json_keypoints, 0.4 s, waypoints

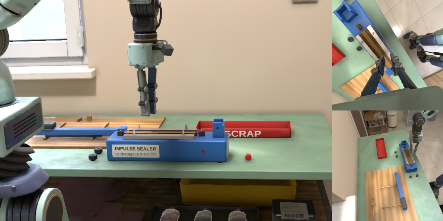R 357 -306 156, 0 2 -100, -94 34 1, 21. Base. Camera -1110 -613 504, 96 17 -23, 16 -99 -5
{"arm": {"points": [356.9, -308.2, 275.6, 376.1, -313.1, 155.5, 337.2, -299.0, 155.8]}, "base": [0.0, 0.0, 0.000]}

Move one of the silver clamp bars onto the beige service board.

{"arm": {"points": [356.2, -333.1, 235.1, 377.0, -332.1, 115.1, 335.6, -331.6, 115.0]}}
